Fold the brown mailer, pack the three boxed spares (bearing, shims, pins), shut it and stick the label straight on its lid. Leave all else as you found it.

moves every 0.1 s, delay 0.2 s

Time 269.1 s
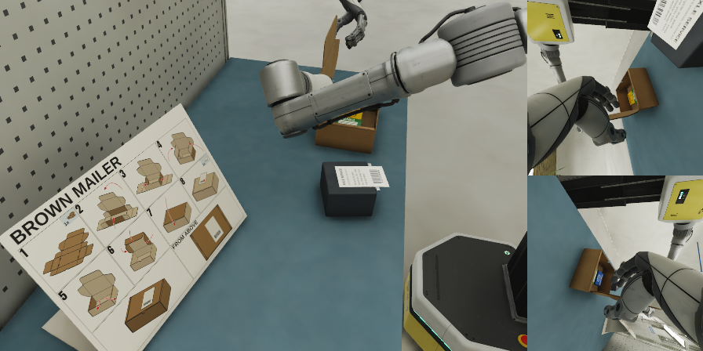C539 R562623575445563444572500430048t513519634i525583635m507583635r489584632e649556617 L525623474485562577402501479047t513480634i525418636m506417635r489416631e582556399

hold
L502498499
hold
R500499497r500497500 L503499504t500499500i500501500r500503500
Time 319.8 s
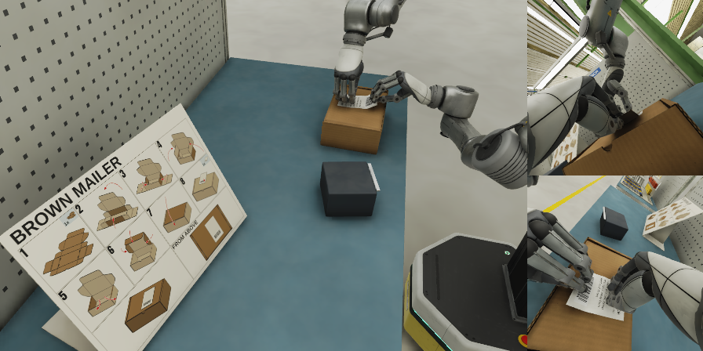C539 R564646523512599504453509412008t516537634i525562635m506561633r489564631e632566598 L581643520417553517552585489000t517460634i525448635m507447635r489449631e627627423

Ri500504502m500507504
Rm500508504
R502506502i500505502r500502501
Rm501509504r500502501
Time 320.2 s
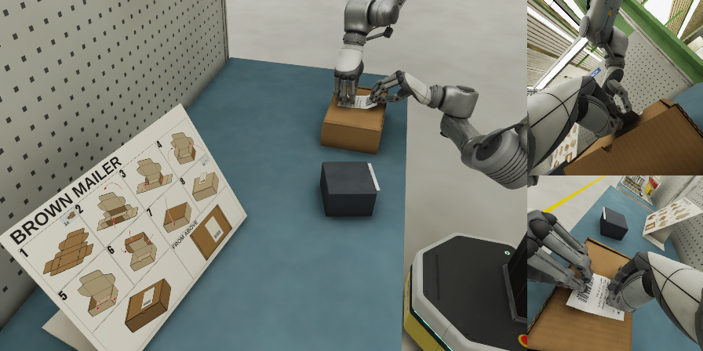C539 R564646523512599504453509412008t516537634i525562635m506561634r489564631e632566598 L581643520417553517552585489000t517460633i525449635m507447635r489449631e627627423

Ri501506501
Rm501510505 Lt503489497
R502505502
R503500503m500511505
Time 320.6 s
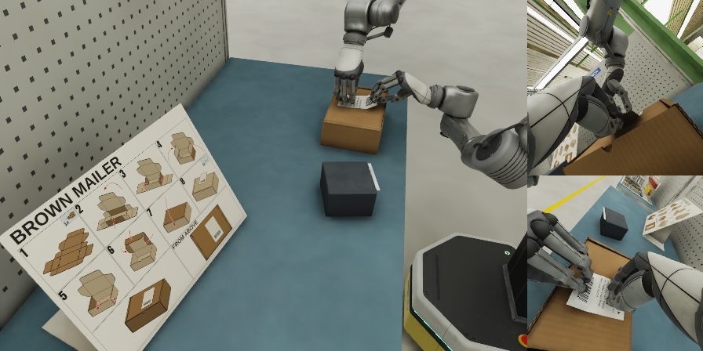C539 R564646524512599504453509412008t516537634i525563635m506562634r489565631e632565598 L581643520417553517552585490000t517461633i525449635m507447635r489449631e627627423

R504494505
R506492510i500501500 Lt503489497
R507493514i500497500r500499499 Lt503489497
R508498515i499496499m500501501 Lt504489497
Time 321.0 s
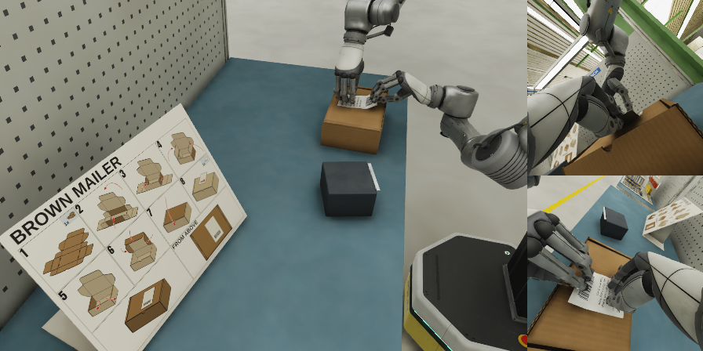C539 R565645525512599504453509412013t516537634i525568636m507566636r489566632e633565599 L581643520417553517552585489000t517460634i525449635m507447635r489449631e627627423

R507503512m500495498 L501498499500500501500t504489497
R505508507m500492497e503505501 Lt504489497
R503511503m500492496e499506497 Lt504489497
R502509501 Lt504490496
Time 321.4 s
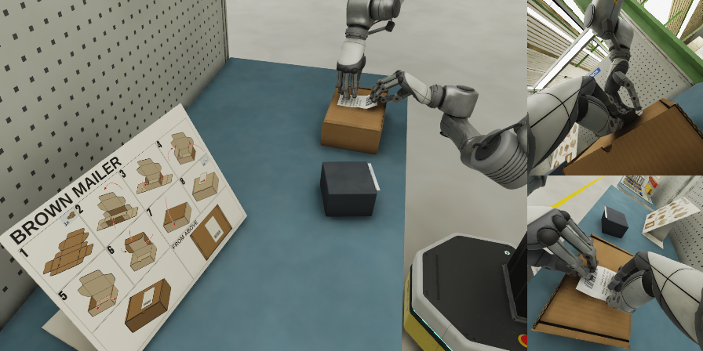C539 R567645531512599504453509412014t516537634i525564635m507571638r489565631e636564603 L581643520417553516552585489000t517460634i525449635m507446635r489449631e627627423

R502507501m500499500 Lt504489496
Lt504489496
R502505502i501502501m500501502 Lt504489497
R503499500 Lt504489497
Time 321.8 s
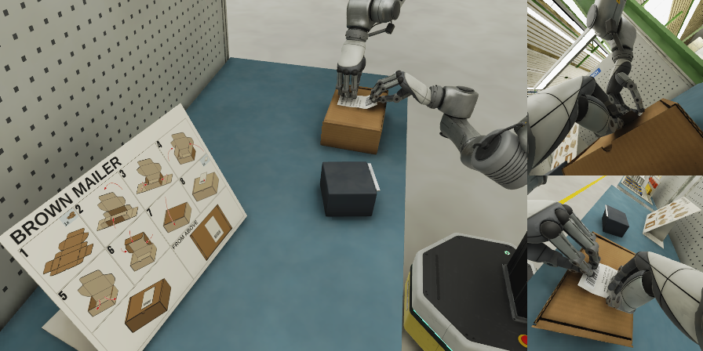C539 R567646531512599504454509412009t516537634i524563635m507562634r489565631e636564603 L581643520417553517551585489000t517460634i525449635m507446635r489449631e627627423

R504494498m500502502 Lt504489497
R505492492i500502501m500503502 Lt504489496
R505492488i499500500 Lt504489496
R506498487i500499500m500501500 Lt504489496
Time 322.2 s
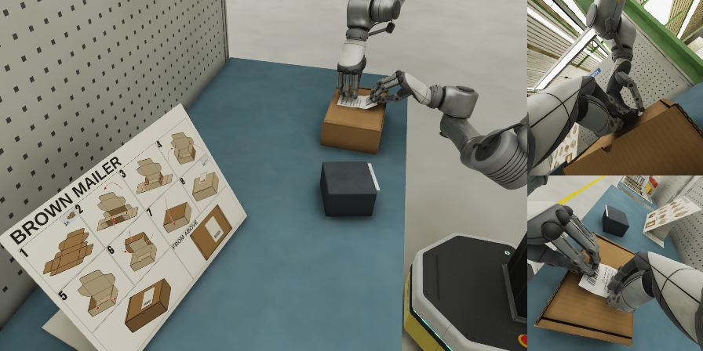C539 R568646531512599504453510412010t516537634i525564635m507563635r489565631e636564604 L581643520417553516552585489000t517460634i525449635m507446635r489449631e627627423

R505503489 Lt504489496
R503508493 Lt504489496
R502510497 Lt504489497
R502508500i500502500 Lt504489497
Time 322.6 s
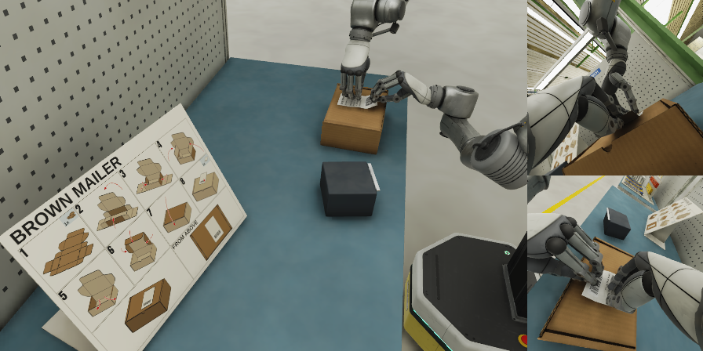C539 R570645527512599505453510412011t516537634i525564636m507565636r489565631e636564603 L581643520417553516551585489000t517460634i525449635m507446635r489449631e627627423

Lt504489496
Ri500505501 Lt505489496
Rm500503502 Lt505489496
Ri500506502m500504502 Lt505489496
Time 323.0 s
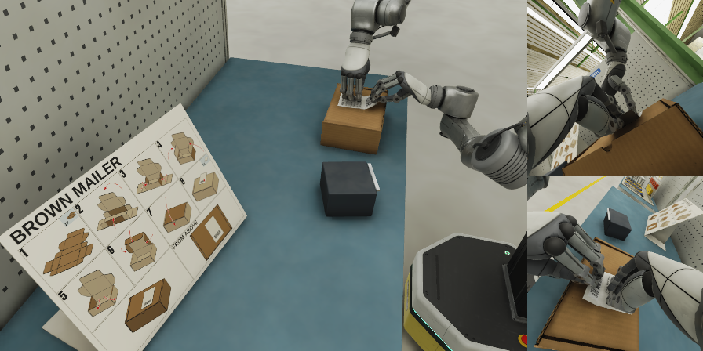C539 R569646526512599504454509412008t516537634i525561634m506562634r489565631e635565602 L581643520417553517551585489000t517460634i525449635m507447635r489448632e627627423

Ri500507503m500504503 Lt505489497i498508497
Rm500505503 Lt505489497
Ri501508503 Lt505489496
Ri501509503m501505503 Lt504491497i498506497m500501499
R502507501m501506503 Lt501497499i499502499m500501500r500501500
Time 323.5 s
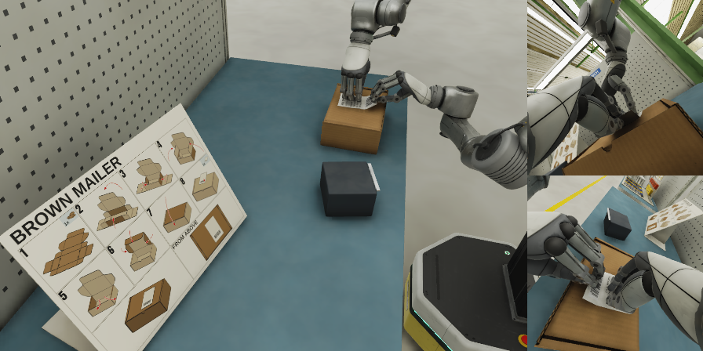C539 R570646526511599504454509412008t516537634i524561635m506562634r489565631e635565602 L581643520417553517551585489000t517461634i525449635m507447635r489448631e627627423

Ri501510503 Lt500499500i500499500m500499500r500499500
Lt500499500i500498501
Ri501511503m501506503 Lt500500499i500497501m500498500r500498500
Rm501507503 Lt500500499m500498500r500498500
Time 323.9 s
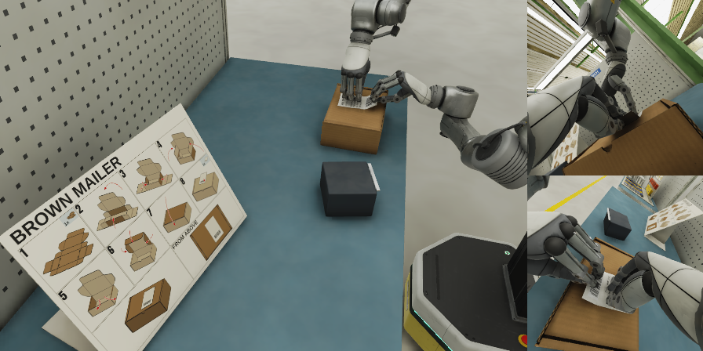C539 R570646526511599504454509412008t516537634i524561635m506563635r489565631e635565602 L581643520416552516551585489000t516463634i525450634m507447635r489449631e627627423

Ri502512503 Lt500502499i501495501m500496500r500496500
Lt499506500i502488501m500491500r500492500
Ri502513503m500507504 Lt499509500i501485500m500488500r500492499
Rm500508504 Lt498509500i500487500r500492499
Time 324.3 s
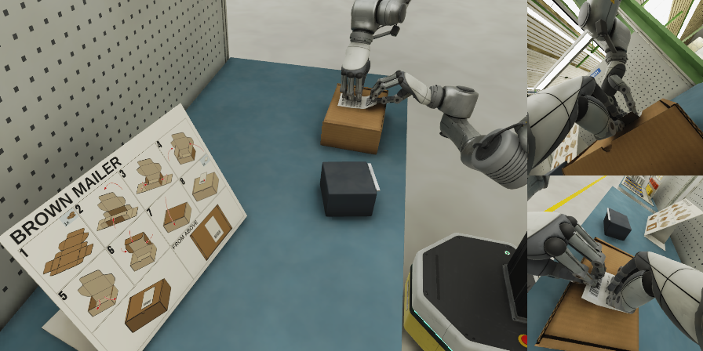C539 R570646526511599504454509412009t516537634i524562635m507563635r489565631e635565602 L581643520417553516551585489002t516465634i524449635m507444635r489445631e627627423

Ri502513503 Lt499507500r500491500
Ri502514503
Rm500508504
L503500498t499505501
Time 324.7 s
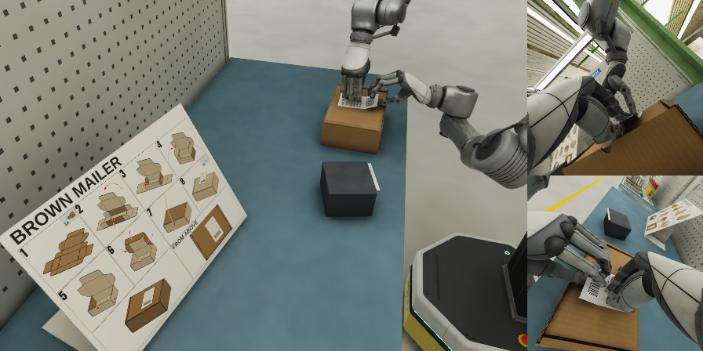C539 R570646526511599504454509412009t516537634i525562635m507563635r489565631e635565602 L581643521416552517551585489021t515471633i525433636m507433635r489434631e627627423

Ri502514503 L504500497
L505500497
Rm500508504 L506499497t499506501
L506499497
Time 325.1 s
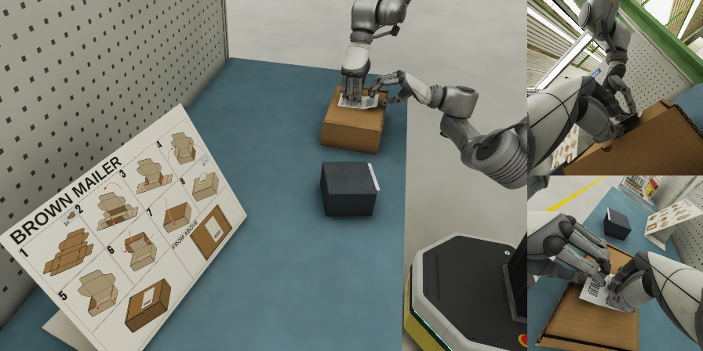C539 R570646526511599504454509412009t516537634i525563635m507563635r489565631e635565602 L581643520416552517551585490021t515470634i525433636m507433635r489432631e627627423

Ri502515503m499509504 L507499497t499507501
L506499497
hold
Rm500509504 Lt499508501
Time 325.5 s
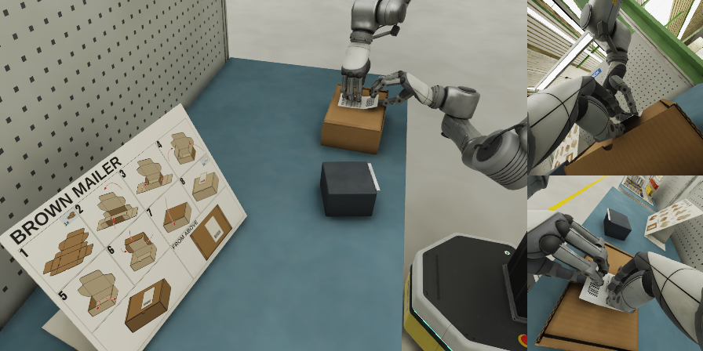C539 R570646526511599504454509412010t516537634i525563635m506564635r489565631e635565602 L582643520416552516551585490020t515470634i525433636m507433635r489432631e628627423

hold
Lt499508501
Lt499508501
Lt499509501
